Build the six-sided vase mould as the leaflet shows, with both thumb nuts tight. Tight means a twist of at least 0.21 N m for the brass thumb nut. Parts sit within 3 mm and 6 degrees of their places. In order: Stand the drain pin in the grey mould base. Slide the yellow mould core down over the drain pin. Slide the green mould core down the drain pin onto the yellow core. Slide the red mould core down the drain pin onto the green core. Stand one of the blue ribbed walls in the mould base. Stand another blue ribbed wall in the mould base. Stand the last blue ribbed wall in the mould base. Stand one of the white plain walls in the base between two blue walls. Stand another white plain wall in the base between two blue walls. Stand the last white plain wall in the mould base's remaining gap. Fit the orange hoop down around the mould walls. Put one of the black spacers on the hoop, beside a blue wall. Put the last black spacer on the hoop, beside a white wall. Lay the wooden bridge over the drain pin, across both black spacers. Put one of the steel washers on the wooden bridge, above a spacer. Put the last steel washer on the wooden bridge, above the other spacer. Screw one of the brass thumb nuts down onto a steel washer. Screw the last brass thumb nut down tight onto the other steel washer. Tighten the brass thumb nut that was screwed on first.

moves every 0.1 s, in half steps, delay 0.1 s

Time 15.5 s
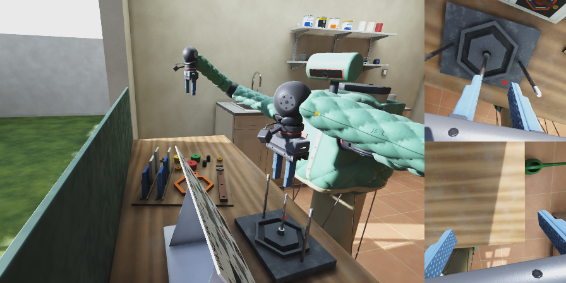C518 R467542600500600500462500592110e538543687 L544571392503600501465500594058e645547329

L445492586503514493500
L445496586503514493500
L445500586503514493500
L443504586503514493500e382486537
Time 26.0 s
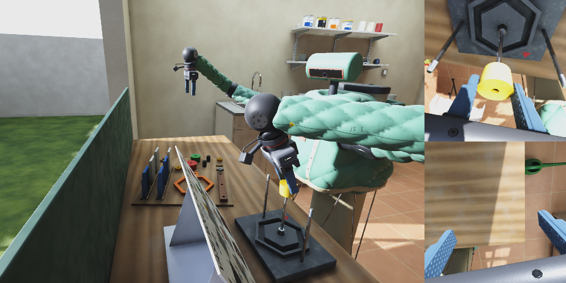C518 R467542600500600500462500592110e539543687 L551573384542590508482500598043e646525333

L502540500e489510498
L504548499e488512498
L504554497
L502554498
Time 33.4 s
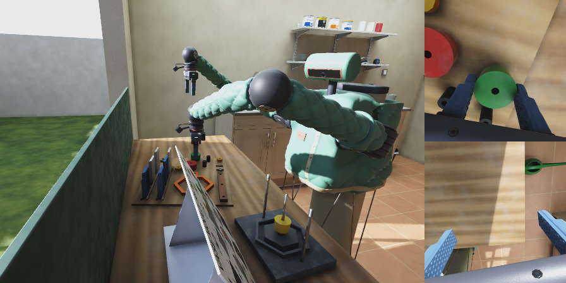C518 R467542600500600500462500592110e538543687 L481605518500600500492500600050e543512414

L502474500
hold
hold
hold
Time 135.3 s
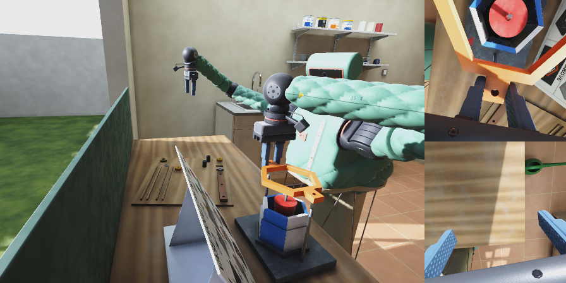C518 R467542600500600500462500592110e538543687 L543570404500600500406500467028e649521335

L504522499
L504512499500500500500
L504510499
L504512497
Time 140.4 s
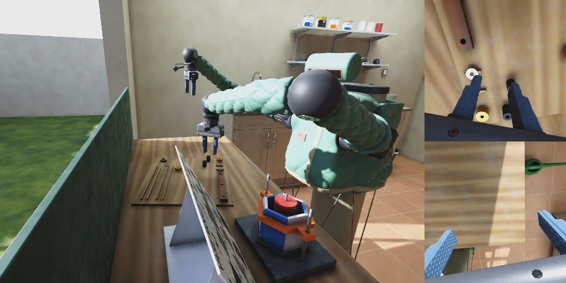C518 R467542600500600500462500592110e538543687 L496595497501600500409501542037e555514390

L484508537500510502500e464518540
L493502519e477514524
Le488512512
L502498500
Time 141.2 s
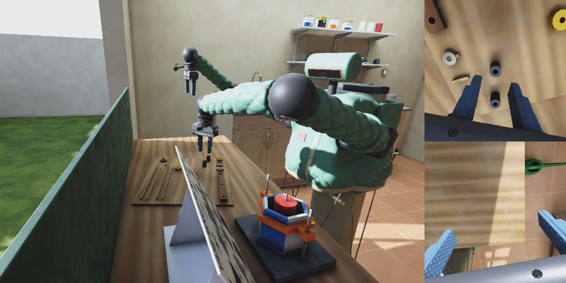C518 R467542600500600500462500592110e538543687 L492597504500600500412500548037e551515395

L504544497
L502554498e481534507
L502552500e481532509
L502540500e485528506
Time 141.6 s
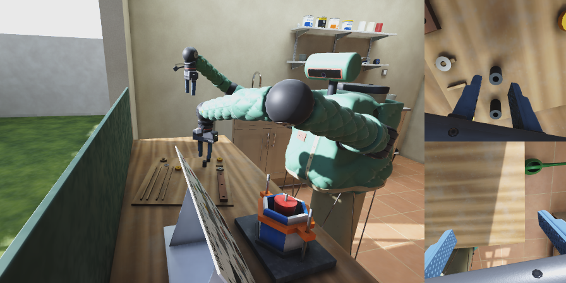C518 R467542600500600500462500592110e538543687 L492606504500600500412500548037e549520395

L502524500e489520506
L504510499
hold
hold
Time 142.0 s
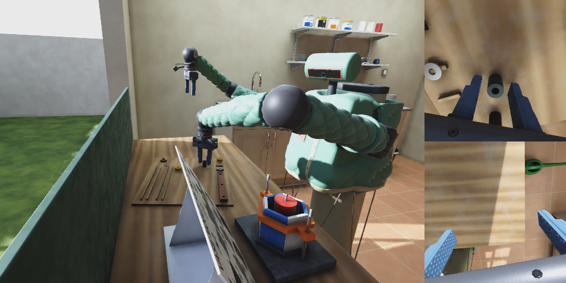C518 R467542600500600500462500592110e538543687 L493612504500600500412500548037e548522396

L502496498502500500463
hold
hold
hold
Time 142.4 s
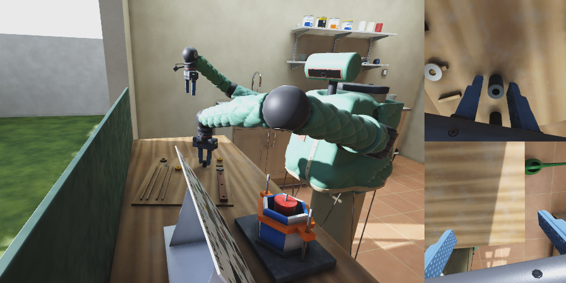C518 R467542600500600500462500592110e538543687 L493612504500600500412500548018e549522395

L502494500
L502478500
L502462500
L502456500
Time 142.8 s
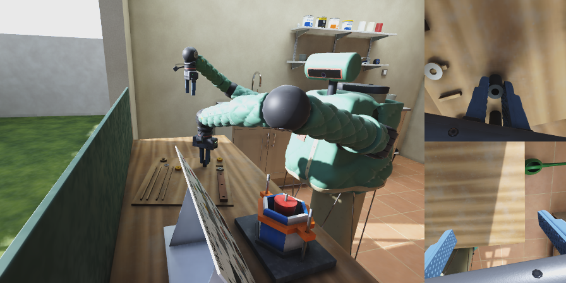C518 R467542600500600500462500592110e538543687 L492608504500600500412500548018e549521395

L504462499
L504478497
hold
hold
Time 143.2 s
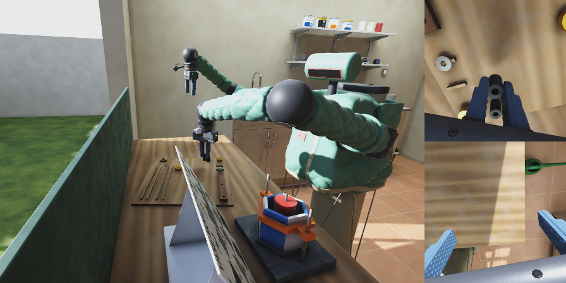C518 R467542600500600500462500592110e538543687 L493603504500600500412500548018e550519394

hold
L513488482500502500500
L526478457e524492470
L536468434500504500500e540488449
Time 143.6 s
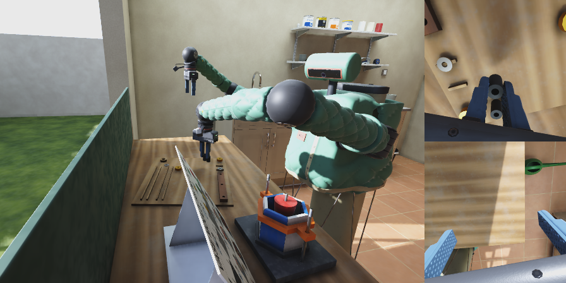C518 R466542600500600500462500592110e538543687 L494602501500600500413500548018e554517390

L546462418500506500500e553490437
L548458409500506500500e564494429
L548458409500506500500e566496433
L548458409498506498500e570496432
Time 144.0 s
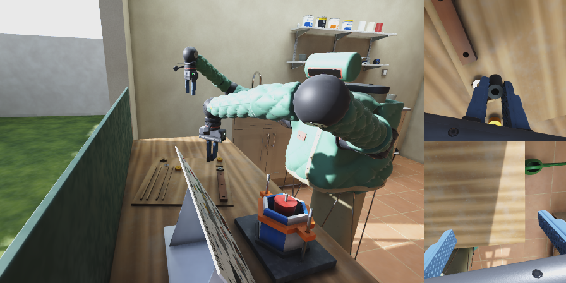C518 R467542600500600500462500592110e538543687 L503594483500600501415499552018e569514374

L550456407498506498500e574498433
L550458407e579502435
L550458407500504500500e581502438
L548458407500506500500e582506442
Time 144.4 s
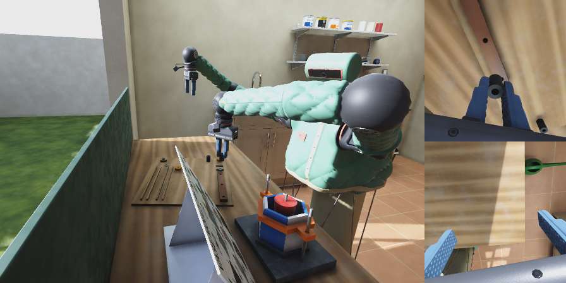C518 R467542600500600500462500592110e538543687 L515584460500600500417500556018e588513358

L548458407500506500500e583508448
L550458407500506498500e587512450
L549458411500506498500e582514457
L550458407498506498500e586516458
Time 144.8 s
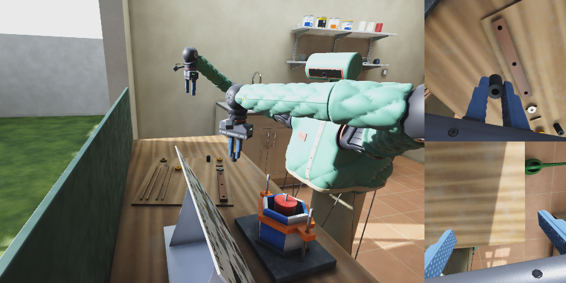C518 R467542600500600500462500592110e539543687 L523577442500600501419500559018e610515346

L550460409498506500500e585516464
L548458409500504500500e586520466
L548458409500504500500e583520473
L546460410498506498500
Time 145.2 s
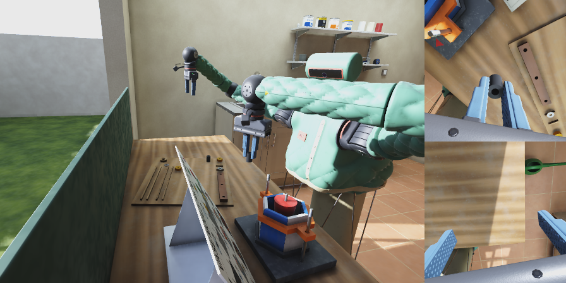C518 R467542600500600500462500592110e539543687 L535567420500600501422499563018e631519338

L543462416498506498500
L534468434
L524480458500502500500
L515488477
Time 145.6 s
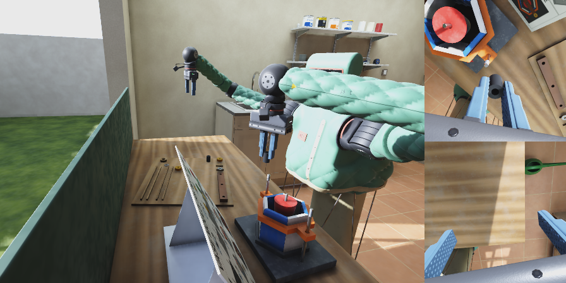C518 R467542600500600500462500592110e539543687 L542560405500600500424500565018e645524334

hold
L502498500
hold
hold
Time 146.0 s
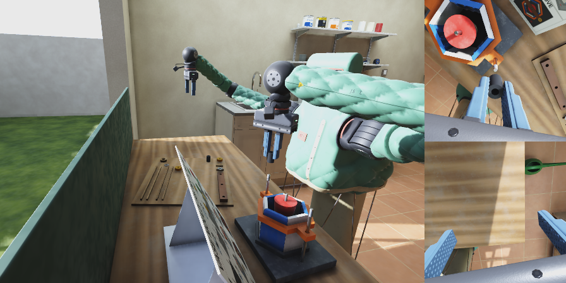C518 R467542600500600500462500592110e538543687 L543560405500600500424500565018e646524334

hold
L504518499
L502538500e493510497
L502540498e493512497
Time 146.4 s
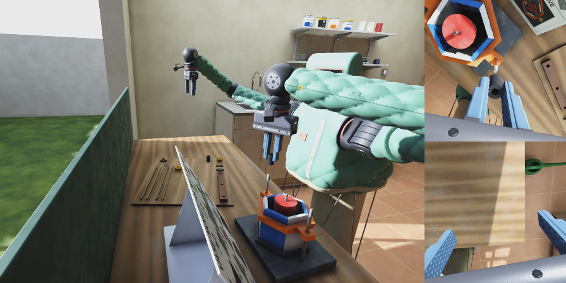C518 R467542600500600500462500592110e538543687 L543564405500600500424500565018e646525333

L504530497e494510499
L504520499
L504514499
L504512499
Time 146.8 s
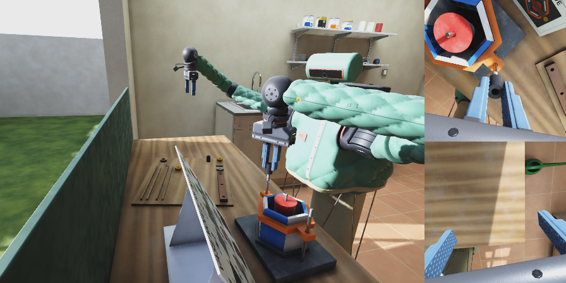C518 R467542600500600500462500592110e538543687 L543570405500600500424500565018e646527333

L502514500
L502526498
L502540498
L504550499
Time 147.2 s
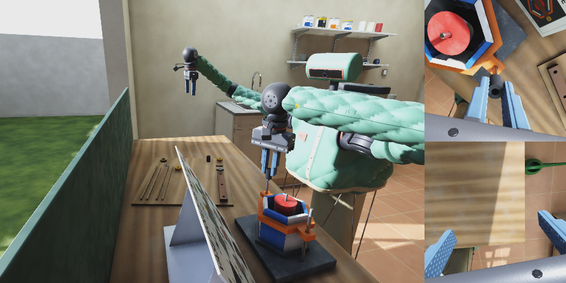C518 R467542600500600500462500592110e538543687 L542578405500600500424500565018e646530332

L504550499e491514497
L504540499
L502526500
L502514500
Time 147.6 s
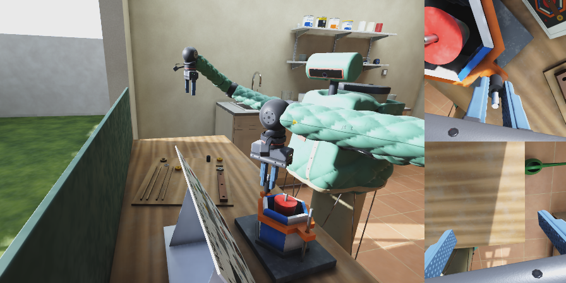C518 R467542600500600500462500592110e539543687 L543586405500600500424500565018e646533332

hold
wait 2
L504498499500500500514
L504498499500500500511
hold
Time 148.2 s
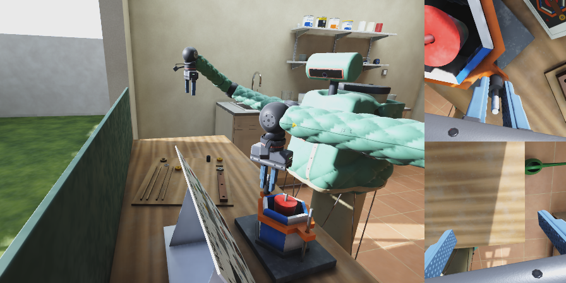C518 R467542600500600500462500592110e539543687 L543586405500600500424500565032e646533332

hold
L502494498
L502476498
L502452500
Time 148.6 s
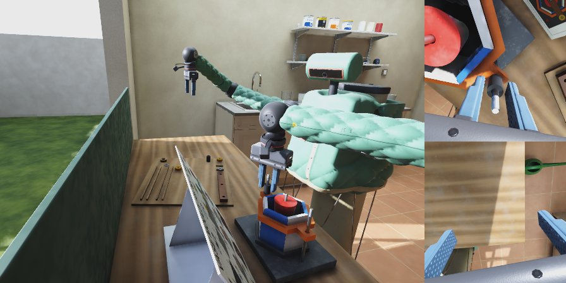C518 R467542600500600500462500592110e539543687 L543583405500600500424500565029e646532332

L502430502
L501422506e487466510
L493440521
L486470541500500500507
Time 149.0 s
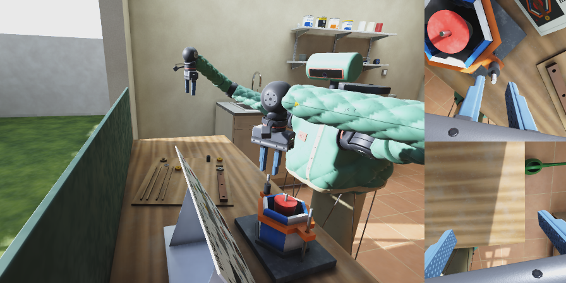C518 R467542600500600500462500592110e539543687 L542570407500600500424500565029e644526333

L476498565
L468516582e413472524
L464522593e401470530
L462522595e398474534
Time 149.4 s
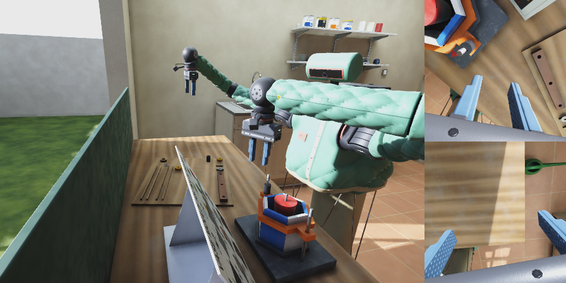C518 R466542600500600500462500592110e538543687 L535572424500600499424501565036e627520339

L464522595e397480539
L466522594e397482543
L464522595e396484547
L464522593e399490551
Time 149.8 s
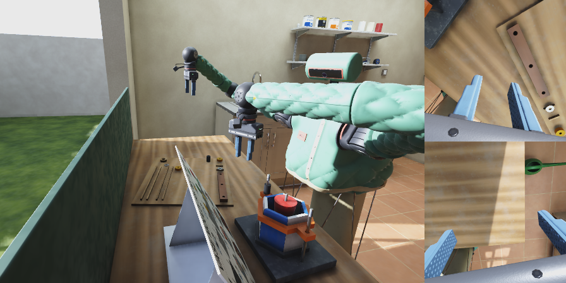C518 R467542600500600500462500592110e538543687 L526578445500600499424501565036e606514348

L464522595e398492557
L464522595e400494560
L464522593e403496564
L464522595e404500570
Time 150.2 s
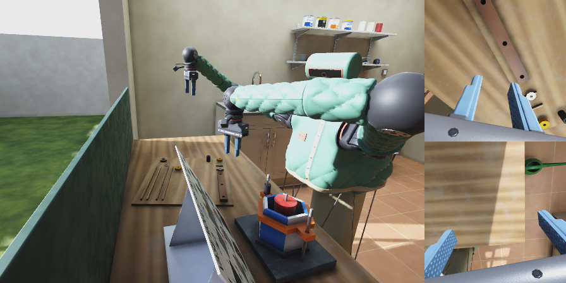C518 R467542600500600500462500592110e538543687 L518583467501600499424501565036e585512362

L464520593e408502573
L464522595e411504577
L464522595e414508581
L464522593e418512582
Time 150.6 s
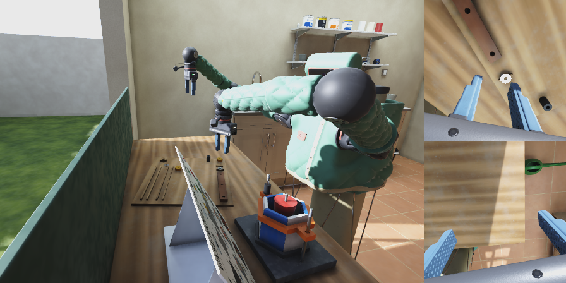C518 R467542600500600500462500592110e538543687 L509589488501600499424501565036e567511378

L463522597e418514586
L464522593e427516587
L466522590e433518586
L469518584
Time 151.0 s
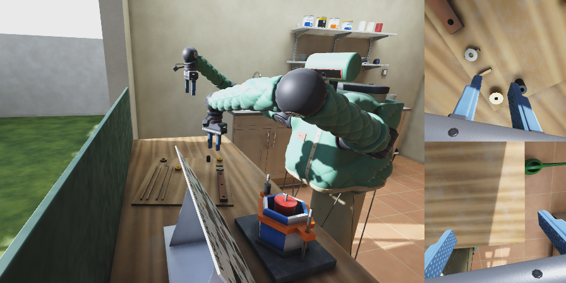C518 R467542600500600500462500592110e538543687 L501594509501600500424501565036e552513396

L476512565
L484508541
L495504519
hold
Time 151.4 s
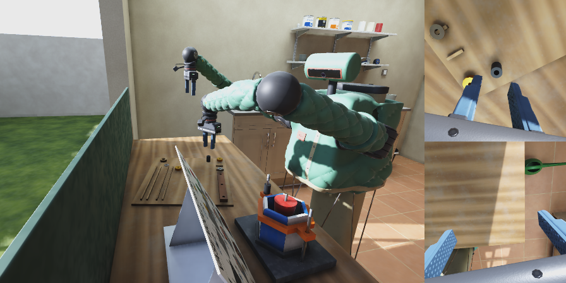C518 R467542600500600500462500592110e538543687 L497597520500600500424500565036e545515406

hold
hold
L502520500
L502544498
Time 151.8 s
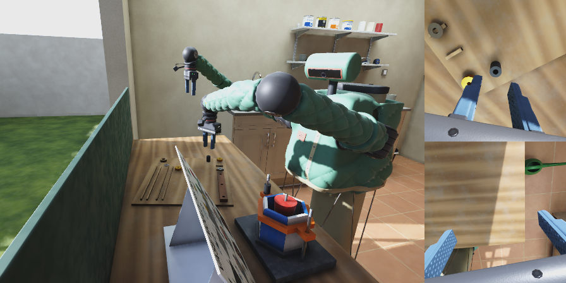C518 R467542600500600500462500592110e538543687 L497601520500600500424500565036e545516406

L502554498e483532509
L502550500e483528511
L504540499
L502524500
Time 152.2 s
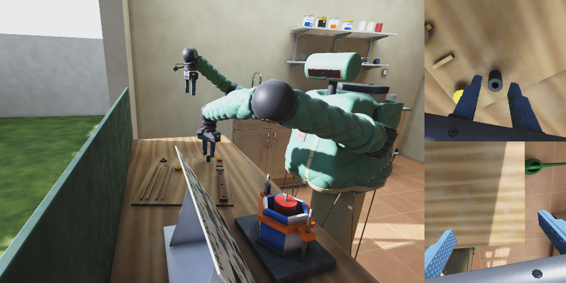C518 R467542600500600500462500592110e538543687 L497611520500600500424500565036e543521407

L502510498
hold
hold
L502496500500500500464
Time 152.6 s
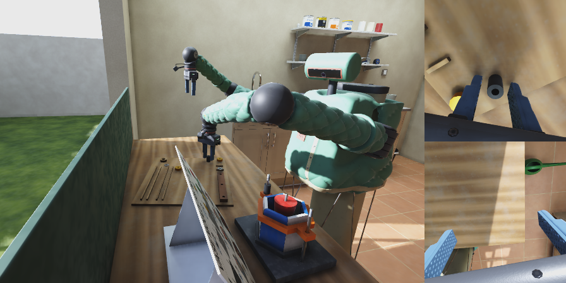C518 R467542600500600500462500592110e538543687 L497612520500600500424500565036e542522407

hold
hold
hold
L504494499
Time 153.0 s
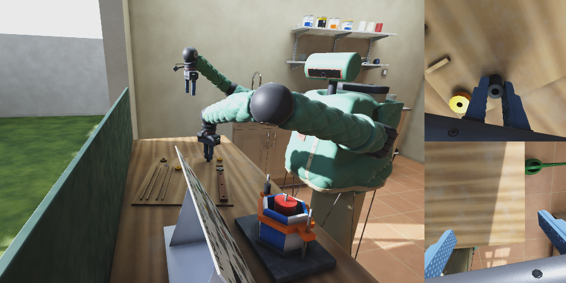C518 R467542600500600500462500592110e538543687 L497612520500600500424500565019e542522407

L504478499
L502462498
L502456498
L504462499
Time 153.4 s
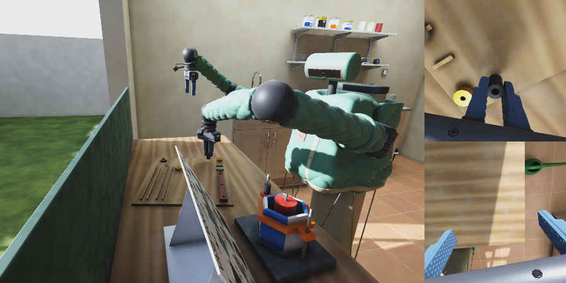C518 R467542600500600500462500592110e538543687 L497606520500600500424500565019e544519406

L502476500
L502490500
hold
hold
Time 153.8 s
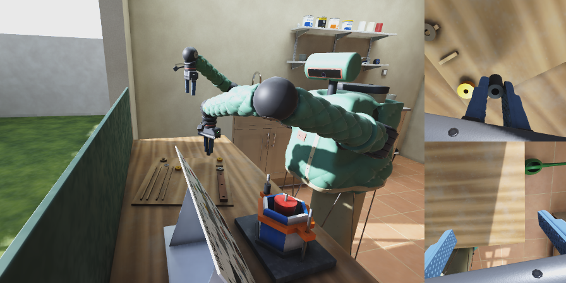C518 R467542600500600500462500592110e538543687 L497603520500600500424500565019e544518406

L511490480e506498489
L521482456e521494466
L529474431e535494442
L537470413e546494430
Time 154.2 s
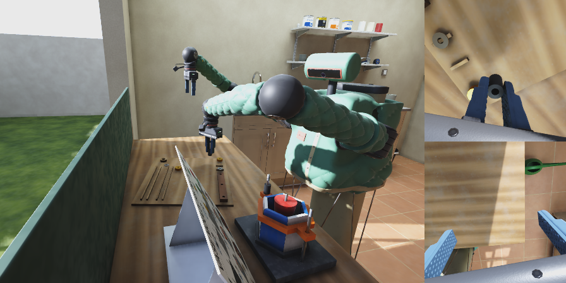C518 R467542600500600500462500592110e538543687 L500600511500600500424500565019e550516398

L538466407e553494427
L538466407e557496426
L540464405e563496425
L540464405e567496427
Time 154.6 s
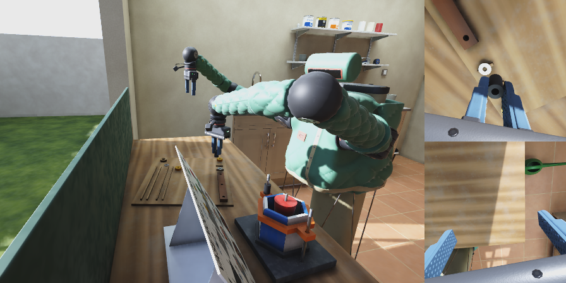C518 R467542600500600500462500592110e538543687 L508593490500600500424500565019e564513379

L540466405e570500430
L541466402e574504432
L540466405e575506435
L539464403e579506437
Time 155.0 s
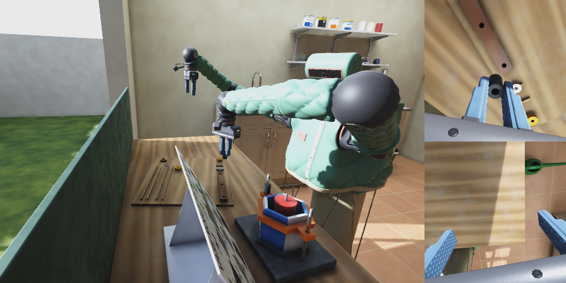C518 R467542600500600500462500592110e538543687 L516586469500600500424500565019e583512363

L540466405e580508443
L540466407e581510447
L541466404e585514448
L538466407e582516455
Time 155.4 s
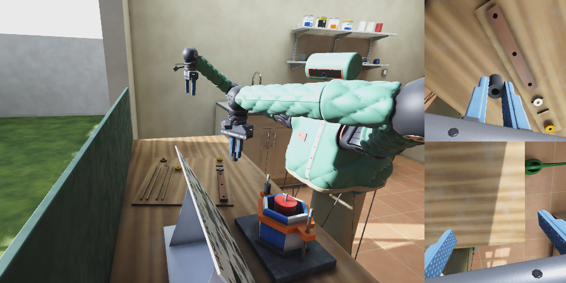C518 R467542600500600500462500592110e539543687 L524579448500600500424500565019e603514349

L539464403e586520456
L540464405e585520460
L540466407e582520467
L540466407e580522471
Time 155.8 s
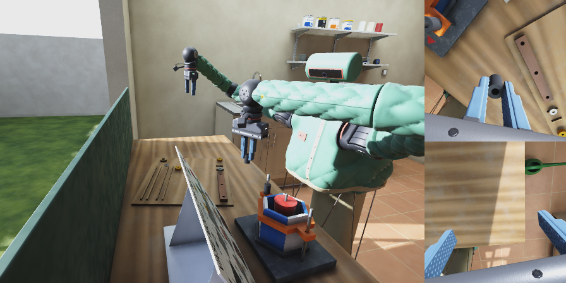C518 R467542600500600500462500592110e539543687 L533572427500600500424500565019e624518340

L540468405e579526473
L539472403e579528475
L541476402e578528480
L541480402
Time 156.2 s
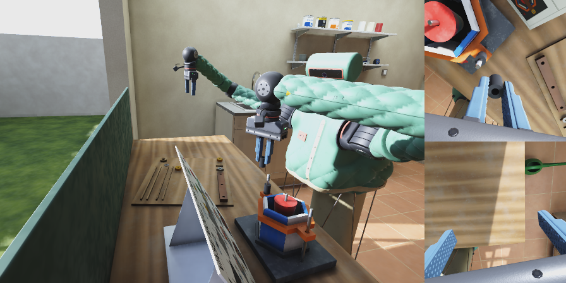C518 R467542600500600500462500592110e539543687 L541566406500600500424500565019e644524334

L541482398
L541486398
L541486400e565532492
L541486400e564532494
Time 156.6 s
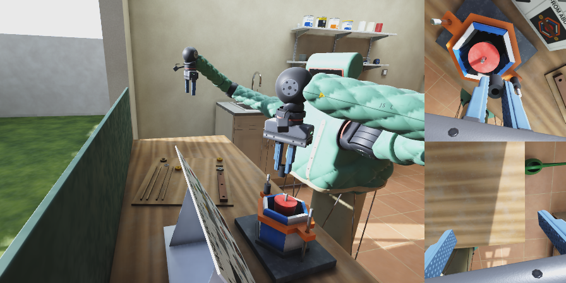C518 R467542600500600500462500592110e539543687 L550562381500600500424500565019e661533331

L541486404e556528497
L537488413
L527490431
L519494454
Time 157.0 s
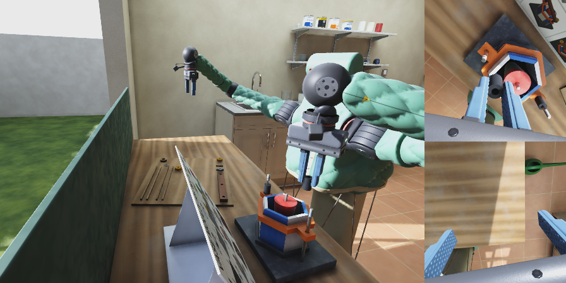C518 R467542600500600500462500592110e539543687 L557561364500600500424500565019e673539330

L511496478
hold
hold
hold
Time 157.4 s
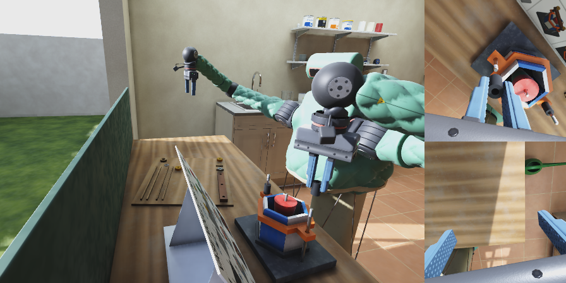C518 R467542600500600500462500592110e538543687 L558560362500600500424500565019e675540330

L502496500
hold
L502508500
L502528500
L502540500
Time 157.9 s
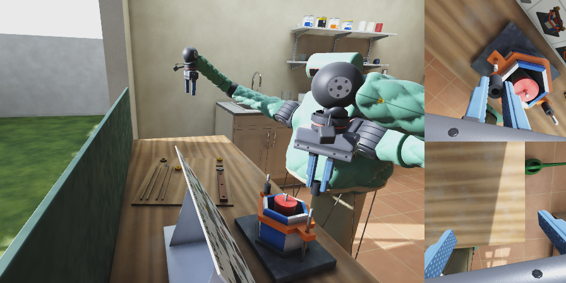C518 R467542600500600500462500592110e538543687 L557562362500600500424500565019e675541330

L502536500
L502524502500500502500
L502516502
L502510500
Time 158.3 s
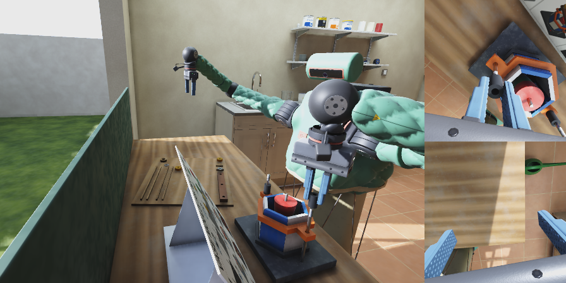C518 R467542600500600500462500592110e538543687 L557570362500600500424500565019e676544330

L502510500
L502520500
L504534499e498502500
L504546499
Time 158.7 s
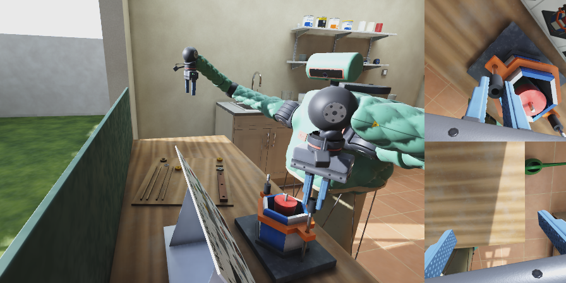C518 R467542600500600500462500592110e538543687 L557575362500600500424500565019e677545330

L502550502
L502546500
L502536500
L502520500
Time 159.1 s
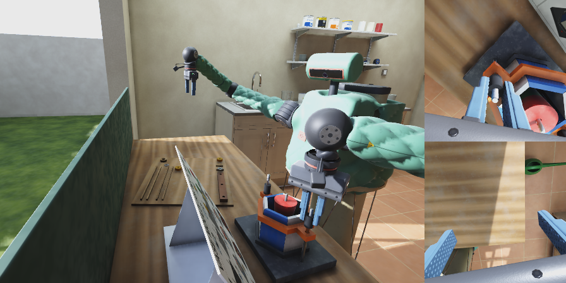C518 R467542600500600500462500592110e538543687 L557585362500600500424500565019e679548330

hold
hold
hold
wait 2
L502498502
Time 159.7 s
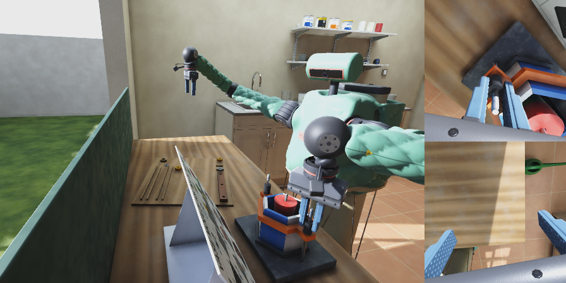C518 R467542600500600500462500592110e538543687 L557586362500600500424500565019e679548330

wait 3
L502498500500500500514
L502498500500500500510
hold
hold
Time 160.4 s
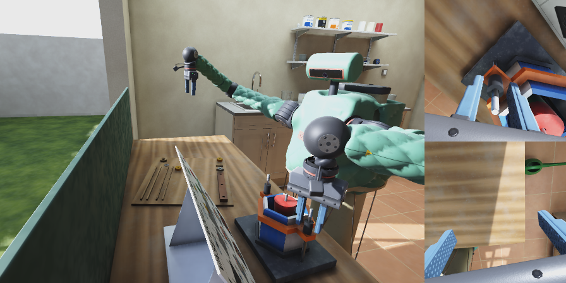C518 R467542600500600500462500592110e538543687 L557586362500600500424500565033e679548330

L502486502
L502462502
L500438502
L500420502e478468501
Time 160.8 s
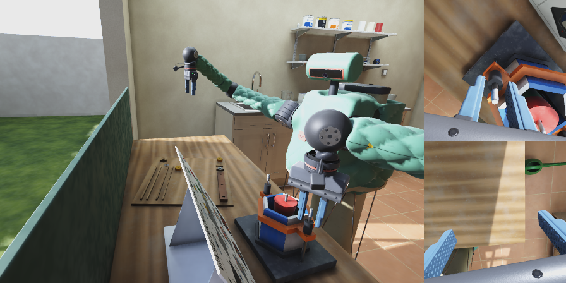C518 R467542600500600500462500592110e538543687 L557579362500600500424500565029e678546330

L494424515500506500500
L487450532500518500500
L479474546500530500515
L476492552500536500500
